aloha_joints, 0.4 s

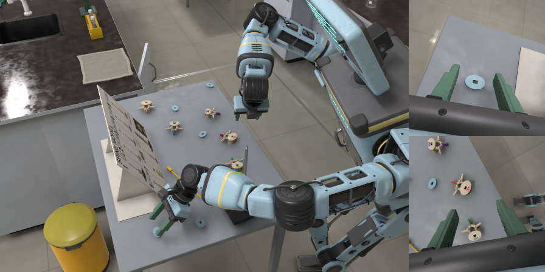R joints 143 19 -108 109 109 -101 -7, 416 -137 188, 0 -45 -89, -100 1 0, 61. L joints 114 19 -107 66 -128 61 82, 745 190 54, 64 22 -74, 33 -94 0, 54. Torso joints 421. Base. Camera 633 898 1057, -5 -74 -67, -100 8 -2
[1.991, 0.337, -1.864, 1.143, -2.229, 1.065, 1.437, 0.50, 2.491, 0.340, -1.891, 1.909, 1.906, -1.761, -0.120, 0.55, 0.421, 0.000, 0.000, 0.000]

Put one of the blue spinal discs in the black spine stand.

[1.987, 0.336, -1.865, 1.142, -2.231, 1.063, 1.439, 0.50, 2.447, 0.377, -1.960, 2.025, 1.689, -1.733, -0.312, 0.55, 0.422, 0.000, 0.000, 0.000]
